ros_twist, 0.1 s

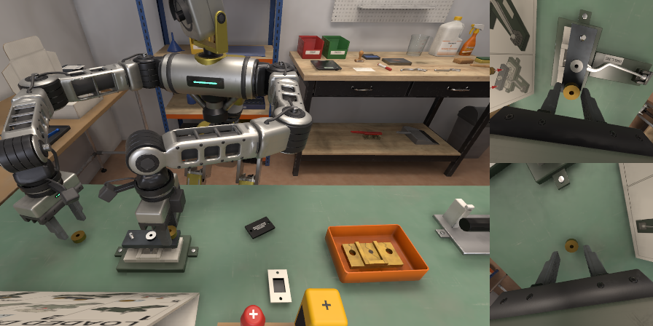R 529 -215 918, 0 0 -100, 100 -2 0, 46. L 517 35 945, 0 0 -100, -99 -16 0, 38. Base. Camera 811 259 1384, -78 -15 -60, -19 98 0

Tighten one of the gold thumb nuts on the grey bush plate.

right_twist: {linear: {x: 0.000, y: 0.000, z: 0.000}, angular: {x: 0.00, y: 0.00, z: 0.00}}
right_gripper: {position: 0.046}
left_twist: {linear: {x: 0.000, y: 0.000, z: 0.000}, angular: {x: 0.00, y: 0.00, z: 2.09}}
left_gripper: {position: 0.038}
cmd_vel: {linear: {x: 0.000, y: 0.000}, angular: {z: 0.00}}
